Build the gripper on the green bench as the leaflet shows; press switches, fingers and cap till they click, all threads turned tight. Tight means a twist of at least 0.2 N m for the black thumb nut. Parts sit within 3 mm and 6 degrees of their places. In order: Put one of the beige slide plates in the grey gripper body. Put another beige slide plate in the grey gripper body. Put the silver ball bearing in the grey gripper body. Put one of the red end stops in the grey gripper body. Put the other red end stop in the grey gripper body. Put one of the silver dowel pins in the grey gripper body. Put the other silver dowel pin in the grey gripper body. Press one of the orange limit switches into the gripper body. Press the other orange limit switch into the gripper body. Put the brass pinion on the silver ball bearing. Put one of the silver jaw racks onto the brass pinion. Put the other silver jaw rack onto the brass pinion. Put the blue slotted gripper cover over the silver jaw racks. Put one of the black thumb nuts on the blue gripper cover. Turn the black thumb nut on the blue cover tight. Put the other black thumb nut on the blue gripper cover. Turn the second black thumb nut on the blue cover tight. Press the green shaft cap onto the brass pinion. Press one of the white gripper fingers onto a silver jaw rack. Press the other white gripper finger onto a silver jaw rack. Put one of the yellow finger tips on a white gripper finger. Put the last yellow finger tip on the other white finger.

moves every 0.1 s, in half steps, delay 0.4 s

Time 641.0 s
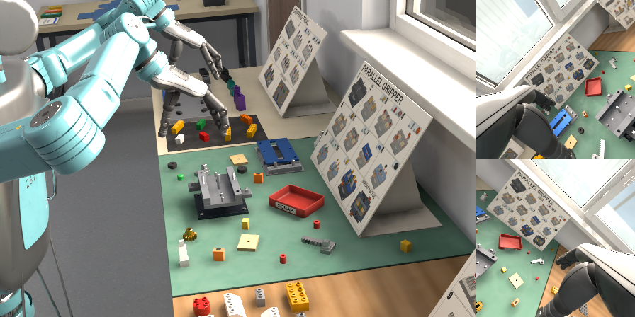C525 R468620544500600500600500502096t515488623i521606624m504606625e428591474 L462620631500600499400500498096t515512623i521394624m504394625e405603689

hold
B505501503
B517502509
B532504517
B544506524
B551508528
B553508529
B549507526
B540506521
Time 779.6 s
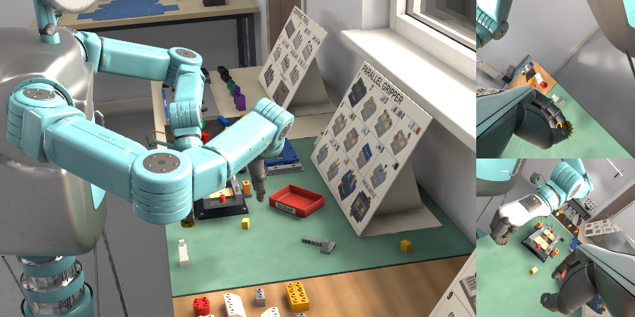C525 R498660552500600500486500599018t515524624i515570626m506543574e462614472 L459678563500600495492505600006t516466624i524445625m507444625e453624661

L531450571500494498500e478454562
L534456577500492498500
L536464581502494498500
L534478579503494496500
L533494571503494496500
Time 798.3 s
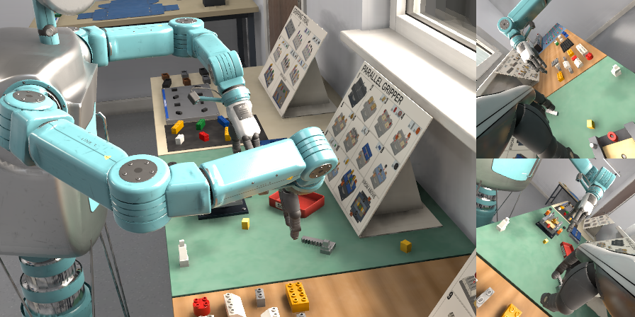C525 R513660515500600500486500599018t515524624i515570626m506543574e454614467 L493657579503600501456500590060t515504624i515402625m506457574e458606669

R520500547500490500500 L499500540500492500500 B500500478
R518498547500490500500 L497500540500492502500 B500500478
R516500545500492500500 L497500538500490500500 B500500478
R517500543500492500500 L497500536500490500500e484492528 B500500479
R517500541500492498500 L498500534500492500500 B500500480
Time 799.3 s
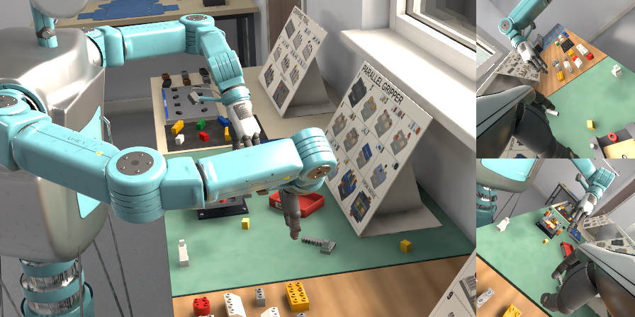C525 R513660515500600500486500599018t515524624i515570626m506543574e452613474 L493657579503600501457501590060t515504624i515402625m506457574e464605671

R506500515500498500500 L498502514500496500500 B500500492
R505500511500498500500 L499500510 B500500495
L499500504
hold
R500500500
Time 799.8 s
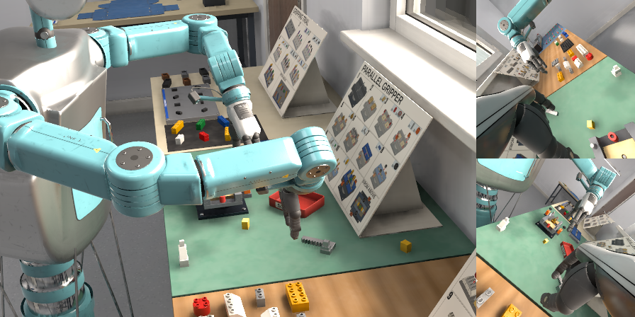C525 R513660515500600500486500599018t515524624i515570626m506543574e452613477 L493657580503600501456500590060t515504624i515402625m506457574e466605672

hold
hold
L520500483500492500500
L541502463500482500500
L560510445500472502500
L571518437498468502500
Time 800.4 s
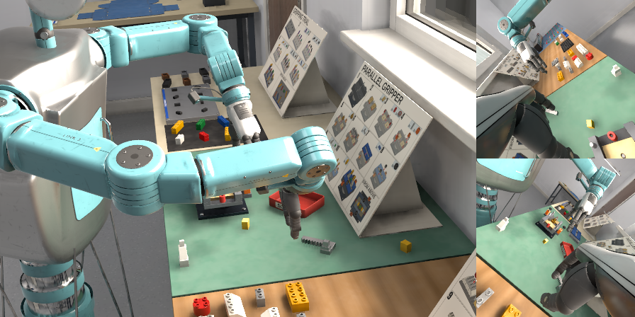C525 R513660515500600500486500599018t515524624i515570626m506543574e452613478 L493657580502600501456500590060t515504624i515402625m506457574e466605672

L575526433498466500500
L575532433498466498500e528516411
L573540435498466498500
L571546437498466500500
L562556444498470500500
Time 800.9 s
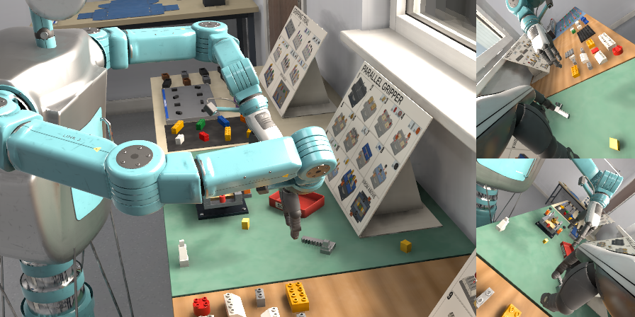C525 R513660515500600500486500599018t515524624i515570626m506543574e452613478 L509661566500600501436499577060t515504624i515402625m506457574e474608654

L553560453498476498500
L536556469498484498500
L520546485500490498500
L509528495
hold
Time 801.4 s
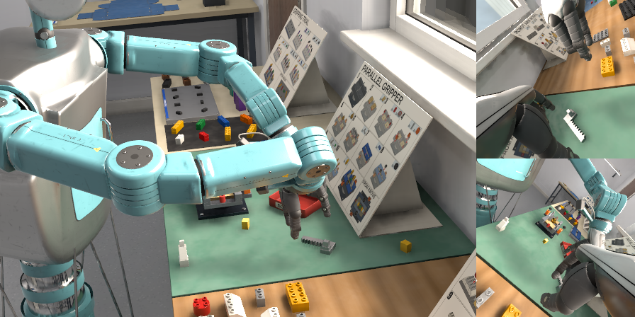C525 R513660515500600500486500599018t515524624i515570626m506543574e452613478 L526674550499600500417499556060t515504624i515402625m506457574e477616630

hold
hold
L500514500
L500528500
L500534500e497512494
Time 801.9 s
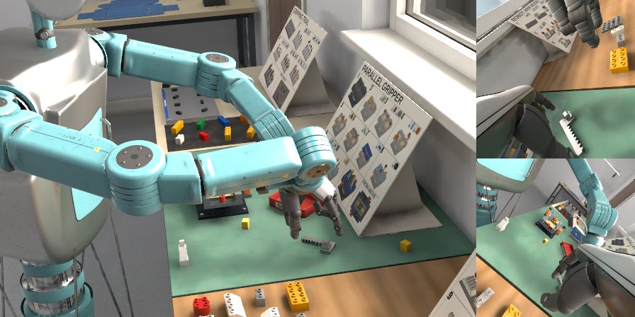C525 R513660515500600500486500599018t515524624i515570626m506543574e452613478 L529680548500600500415500552060t515504624i515402625m506457574e476619625

L500534500e497512494
L500528498e495512495
L500522500e495512495
L500512500e496506499
L500504500498500500500e500502500
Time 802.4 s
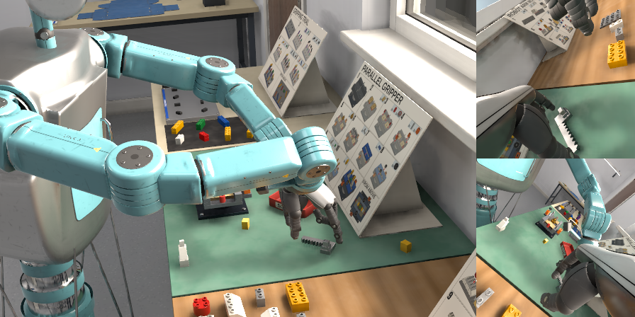C525 R513661515500600500486500599018t515524624i515570626m506543574e452613478 L529687548500600500415500552060t515504624i515402625m506457574e475622624

hold
L500500500
Lt500498500i500502500
Lt500495500i500505500
hold
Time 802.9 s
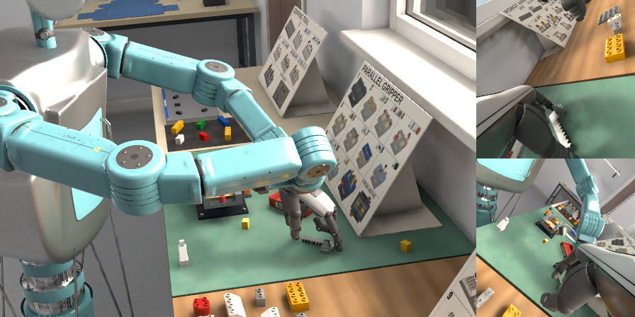C525 R513660515500600500486500599018t515524624i515570626m506543574e452613478 L529690548500600500415500552060t515504624i515402625m506457574e475624624

Lt500496500i500504500
Lt500496500i500504500
Lt500496500i500504500
Lt500496500i500504500
Lt500499500i500501500
Lt500494500i500506500m500500499
Lt500489500i501511500m500500497
L500496500t500485500i501515500
L500484500m500500497
L500468500t501483500i501516500m500500497
L500458500m500500497
L500458500m500500497
L500474500m500500497
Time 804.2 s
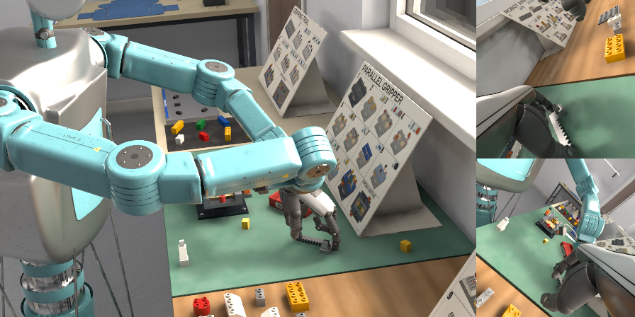C525 R513660515500600500486500599018t515524624i515570626m506543574e452613478 L529690548500600500415500552047t515496624i515411625m506457572e475623624

L500490500
L500498500m500500497
hold
L497498504500502500500
L484486516500510500500m500499498
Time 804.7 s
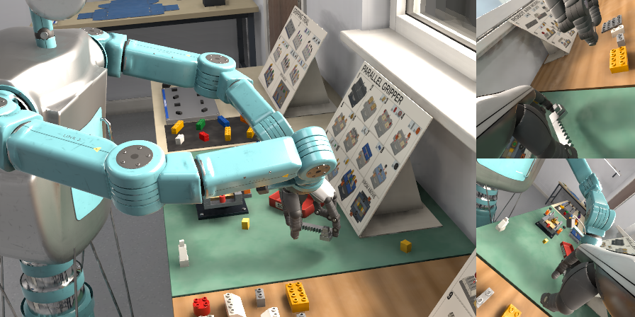C525 R513660515500600500486500599018t515524624i515570626m506543574e452613478 L529681548500600500415500552047t515496625i515411625m506456567e476620626

L468474532500518500500
L449464550500526500500e501474585
L437458562500534502500
L431458567500536502500
L430462569500536502500
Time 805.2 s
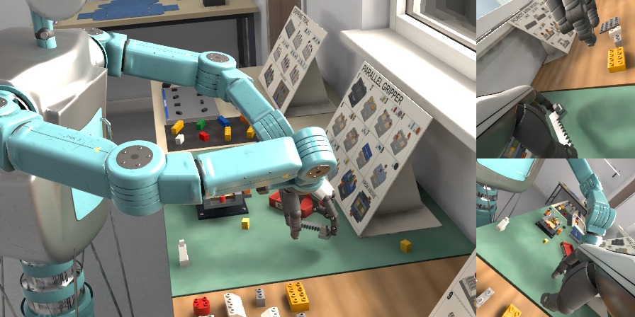C525 R513661515500600500486500599018t515524624i515570626m506543574e452613478 L526679550500600500417500556047t515495625i515411625m506456564e476618632

L430464569499538504500
L430466569499538504500
L431470567500538502500e463474582
L431474567500538502500e459476577
L431480567499538504500e454482573
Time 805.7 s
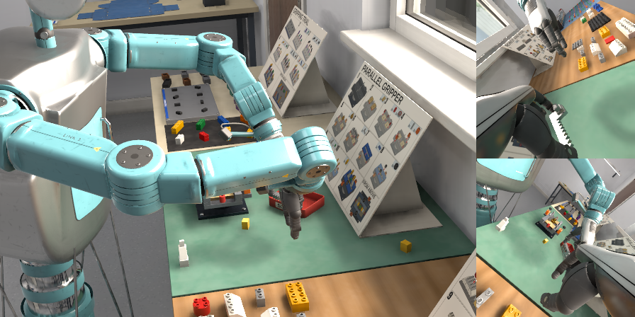C525 R513660515500600500486500599018t515524624i515570626m506543574e452613478 L509669567500600499438501579047t515495625i515411625m506455563e472612658

L430488569499538504500
L433498566499536504500
L440514559502532502500
L459526539502522502500
L477534523502514502500
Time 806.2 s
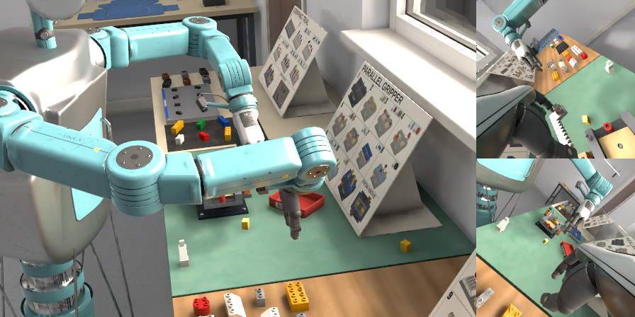C525 R513660515500600500486500599018t515524624i515570626m506543574e452612478 L491662585499600499469501595047t515495625i515411625m506455563e460607679

L491522509
L497508504
L500500500
hold
hold
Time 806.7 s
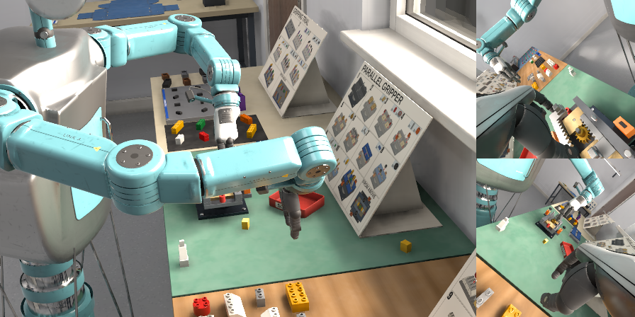C525 R513660515500600500486500599018t515524624i515570626m506543574e452613478 L479668596498600500490500599047t515495625i515411625m506455563e453609686

L500504498500500502500
L500510498
L500516500
L500518500
L500518500
L500514500t502484500
L500510500
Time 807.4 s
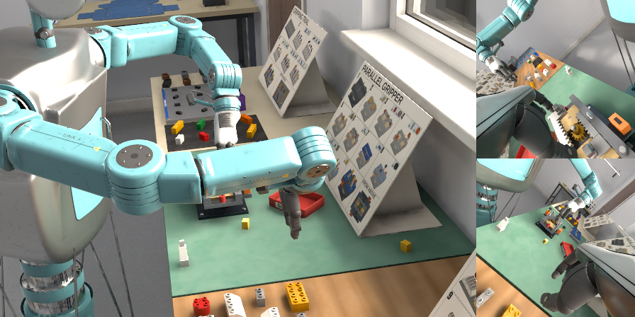C525 R513660515500600500486500599018t515524624i515570626m506543574e452612478 L479669596497600500490500599047t515495625i515411625m506455563e453610685

L500508500
L500510500
L500510500
hold
hold
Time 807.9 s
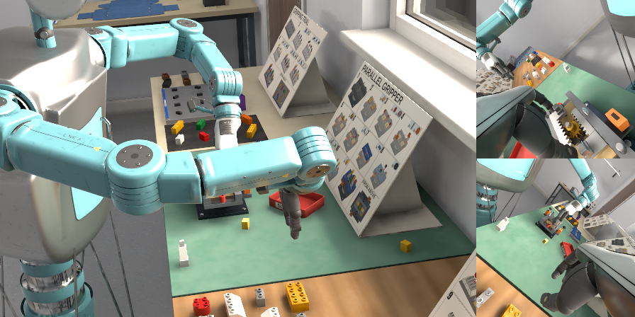C525 R513660515500600500486500599018t515524624i515570626m506543574e452612478 L479674596496600500490500599047t516495625i515411625m506455563e454611685

hold
L500504500
L500510500500502500500
hold
hold
hold
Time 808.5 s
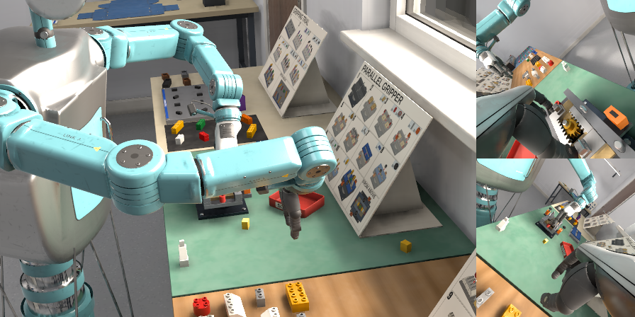C525 R513660515500600500486500599018t515524624i515570626m506543574e452612478 L479675596497600500490500599047t516495625i515411625m506455563e454612685

Lt500492500i500508500
Lt500501500i500501500
Li500499500
Lt500501500i500498500
Lt500502500i500498500
Lt500502500i500497500
Lt500503500i500497500
Lm500501504
Lm500501507
Lt499501500m500501507
